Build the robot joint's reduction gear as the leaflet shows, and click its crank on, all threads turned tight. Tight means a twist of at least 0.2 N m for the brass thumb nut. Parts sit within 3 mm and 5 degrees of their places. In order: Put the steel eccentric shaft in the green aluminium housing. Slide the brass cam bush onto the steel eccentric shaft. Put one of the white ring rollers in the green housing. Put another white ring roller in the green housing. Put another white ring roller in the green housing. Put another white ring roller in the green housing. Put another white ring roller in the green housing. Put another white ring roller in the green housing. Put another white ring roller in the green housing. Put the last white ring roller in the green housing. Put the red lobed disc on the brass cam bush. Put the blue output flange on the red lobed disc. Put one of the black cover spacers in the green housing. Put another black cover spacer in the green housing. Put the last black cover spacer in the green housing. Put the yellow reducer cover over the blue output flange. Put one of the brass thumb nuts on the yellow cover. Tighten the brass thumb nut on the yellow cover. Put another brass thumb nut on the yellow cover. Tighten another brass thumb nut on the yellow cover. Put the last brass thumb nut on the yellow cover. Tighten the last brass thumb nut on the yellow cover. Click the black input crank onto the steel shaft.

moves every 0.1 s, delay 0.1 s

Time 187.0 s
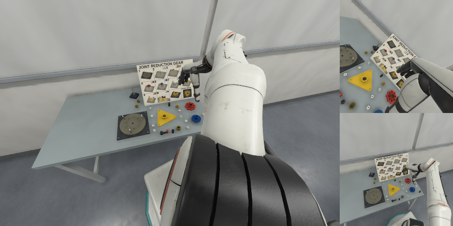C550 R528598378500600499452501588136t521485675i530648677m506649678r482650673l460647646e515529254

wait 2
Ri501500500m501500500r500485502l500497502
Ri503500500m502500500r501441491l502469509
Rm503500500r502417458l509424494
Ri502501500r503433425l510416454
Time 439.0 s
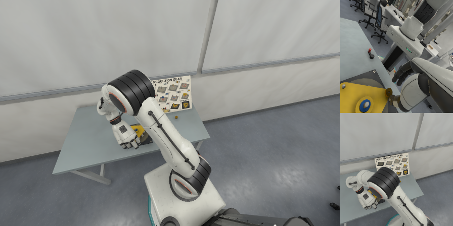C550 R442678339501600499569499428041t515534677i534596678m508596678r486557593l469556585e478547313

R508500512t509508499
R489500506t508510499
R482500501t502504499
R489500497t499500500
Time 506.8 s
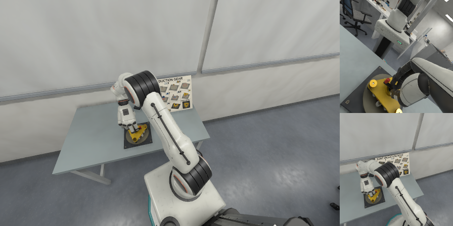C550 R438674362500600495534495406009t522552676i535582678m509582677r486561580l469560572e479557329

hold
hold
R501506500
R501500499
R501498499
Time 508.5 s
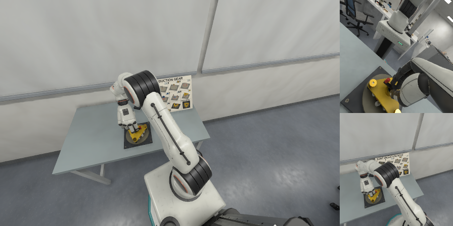C550 R438674362500600494537495407011t522550676i534583678m509581677r486561579l469559572e479556328

Ri498494498m500496498
Rt500506498i499497499m500498499
Rt500501500i500499500m500499500
Rt500499500i500501500m500501500
Rt500499500i500501500m500502500
Rt500498500i500502500m500502500
Rt500498500i500503500m500503500
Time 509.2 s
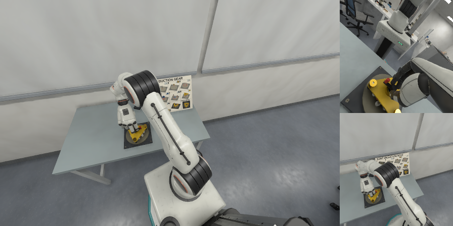C550 R438674362499600495536495407014t522548677i534585678m509583678r486561579l469559572e479556328

Rt500492500i500509500m500510500r500498505l501498505
Rt500489500i499511499m500512500l500498504
Rr500497509l501497508
Ri500503500r500499506l500499505
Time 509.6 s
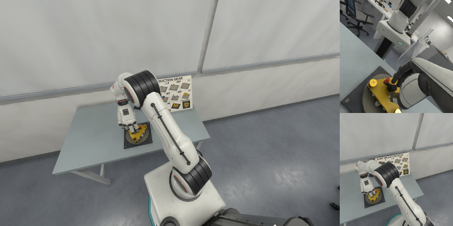C550 R438674362499600495536495407031t522540677i534593678m509593678r486559583l469558576e479556328

Rr500500505l500500504
Rr500500503l501500502
R501494500r500500503l501500502
R501486500l501500502
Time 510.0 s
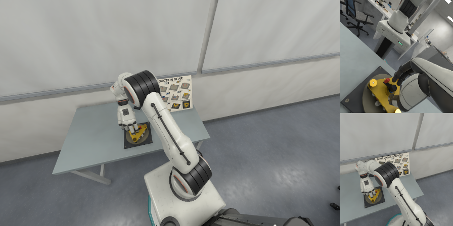C550 R438674362499600495536495407039t522536677i534597678m509596678r486558590l469556581e479556328

R503477497r500499502l500500502
R507470493l500499502
R512467488r500499501
R516469484500500499500
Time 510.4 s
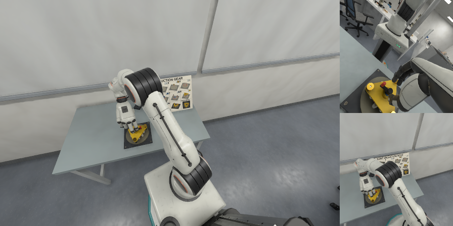C550 R439665361499600495537496407039t522536677i534596678m509596678r486557593l469556584e482552325

R518474483l501500500
R516480485
R511487489
R506494494
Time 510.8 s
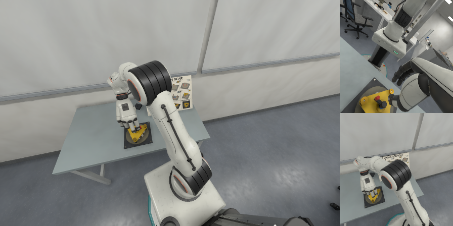C550 R445654355499600496537497407039t522536677i534596678m509596678r486557594l470555585e489543317

hold
R501500500
hold
hold
